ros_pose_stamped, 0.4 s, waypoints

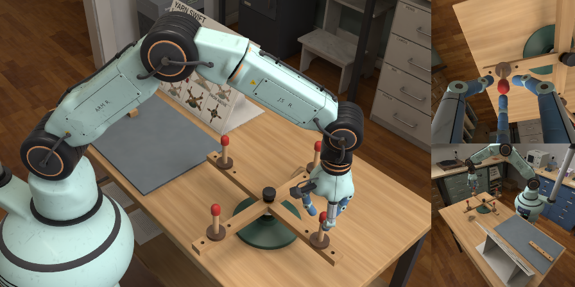R 247 -533 179, 0 1 -100, 85 52 1, 38, tips 0 -27 147, 23 13 147, -23 14 147. Base. Camera -504 -771 1039, 62 44 -65, 57 -82 -1
pose: {position: {x: 0.2470, y: -0.5333, z: 0.1787}, orientation: {x: -0.488, y: -0.873, z: -0.004, w: 0.002}}
gripper: {position: 0.0381}
thumb: {thumb_x: 0.0000, thumb_y: -0.0273, thumb_z: 0.1466}
index: {index_x: 0.0231, index_y: 0.0134, index_z: 0.1470}
middle: {middle_x: -0.0235, middle_y: 0.0136, middle_z: 0.1469}
base: {forward: 0.0000, left: 0.0000, turn_left: 0.000}

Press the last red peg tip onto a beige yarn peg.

pose: {position: {x: 0.2314, y: -0.5009, z: 0.2308}, orientation: {x: -0.488, y: -0.873, z: -0.004, w: 0.002}}
gripper: {position: 0.0598}
thumb: {thumb_x: 0.0000, thumb_y: -0.0376, thumb_z: 0.1464}
index: {index_x: 0.0334, index_y: 0.0193, index_z: 0.1469}
middle: {middle_x: -0.0327, middle_y: 0.0186, middle_z: 0.1468}
